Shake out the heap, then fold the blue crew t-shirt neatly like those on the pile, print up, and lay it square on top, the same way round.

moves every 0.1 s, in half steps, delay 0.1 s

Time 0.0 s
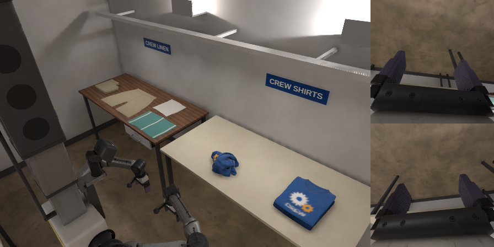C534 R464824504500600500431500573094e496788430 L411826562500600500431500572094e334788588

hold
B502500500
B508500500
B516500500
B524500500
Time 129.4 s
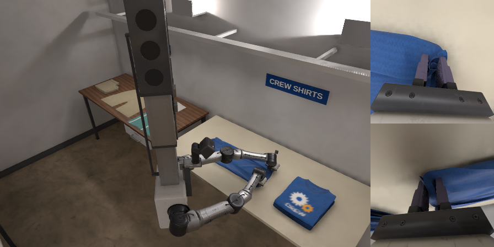C534 R614877607517593533427489567016e554833527 L648877645526588540573509433016e555827633

R487510506500500500492 L484516508500500500494
R488510502498500501495 L486516507498500501494
L489516504498500501494
hold
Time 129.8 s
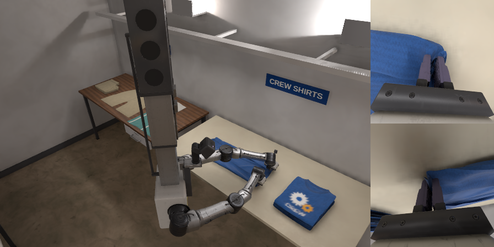C534 R613877608517593533427490567006e554834528 L647876646527588539573508433012e553826637

hold
hold
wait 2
R490498501503500501500 L489504506504500501500
R485484505505498502500 L486488509506500498500
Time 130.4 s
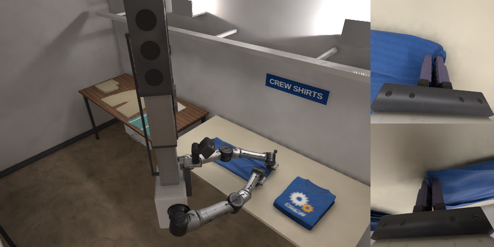C534 R613877608517593533426490567006e554834528 L647876646527588539573508433008e553826637

R482468508508496506500 L483472512507500496500
R484454514509496508500 L484454516508500493500
R483446519511496509500 L487446517509500490500
R480446522514496510500 L484446520507502489500
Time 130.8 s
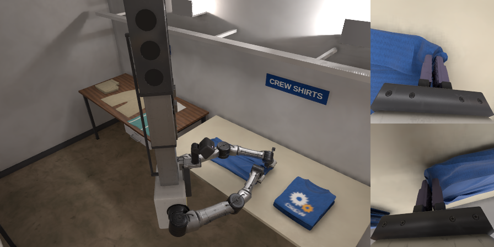C534 R609870610512591539426483564006e555832526 L643870648530584544574509433007e551823644

R474450522515496514500 L479450520506502487500
R470452523517496518500e502484499 L476452523506500485500
R469454527517494518500 L476452523507500485500
R471454527517494518500 L477452527507500485500
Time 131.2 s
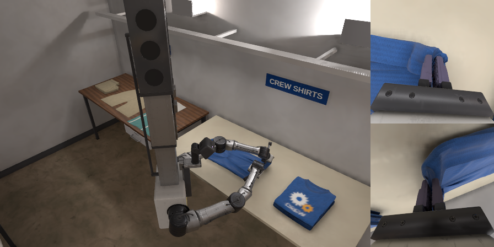C534 R603859615502587549426468560006e556829526 L639859653538579548574505433007e545818654

R470456529516496516500 L477456527506500487500
R471462527513496514500 L475464526505500490500
R476470523511496513500 L479472520505500490500e471484531
R482478517510498509500 L484478516504500492500
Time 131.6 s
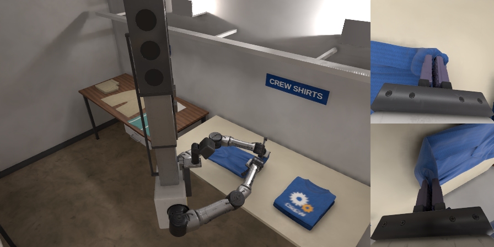C534 R597851620491581558429454553005e555827528 L634850658546573551574501433007e538815663

R489488510 L492490509
L497498503
hold
hold
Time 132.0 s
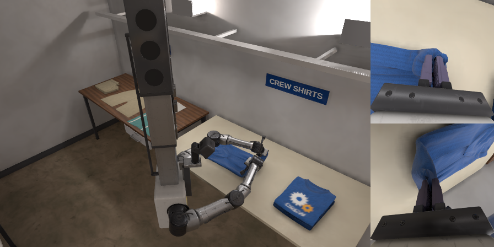C534 R595848622488579560430450551005e554826529 L632848659547571552574500433007e535813666

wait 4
L502500499
R503500497 L503500497 B500500501
R504500494 L506500492500502500500 B500500503
R507500489500502500500 L510500486 B500500505
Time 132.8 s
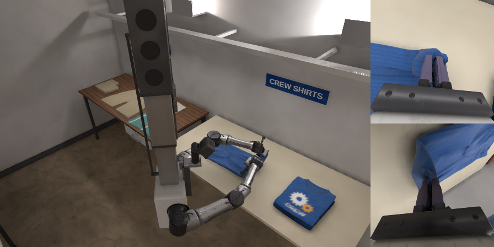C534 R596848622488579560430450551005e554826529 L633848659547571552574500433007e535813666

R508500487 L512500481500504500500 B500500507
R512502481501504502500 L515500476 B500500509
R513500476501506502500 L518500473499504498500 B500500512
R514500474500506500500 L522500467499506498500 B500500514
